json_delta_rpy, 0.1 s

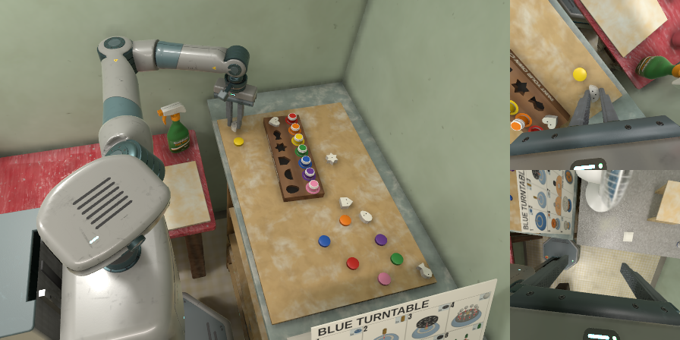R 344 -493 1341, 0 0 -100, 0 -100 0, 128. L 381 580 911, 0 0 -100, -86 51 0, 22. Base. Camera 167 -302 1888, 19 56 -81, 97 -24 6

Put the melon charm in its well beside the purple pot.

{"left": {"position": {"x": 11.7, "y": -24.3, "z": 7.7}, "rotation": {"roll": -0.1, "pitch": 0.0, "yaw": 2.5}, "grip": 0.12}}
